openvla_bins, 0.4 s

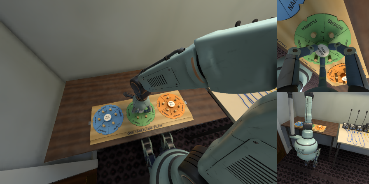R 15 105 565, 0 56 83, 78 -52 35, 37, tips 0 -24 145, 24 12 145, -25 13 145. Base. Head -12 56. Camera 1358, 0 -56 -83

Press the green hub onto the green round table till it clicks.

128 127 126 128 128 128 39 128 118 135 141 134 139 115 134 138 128 128 128 128 128
